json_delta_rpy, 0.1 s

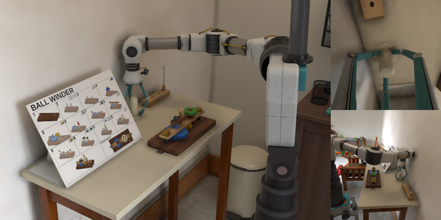R 642 -361 17, 0 0 -100, -56 83 0, 36, tips 0 -23 199, 22 12 199, -22 12 199. Base. Camera 63 1324 869, 23 -88 -43, -97 -25 1

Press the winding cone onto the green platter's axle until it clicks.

{"arm": {"position": {"x": -8.1, "y": 2.2, "z": 7.6}, "grip": 0.12}}
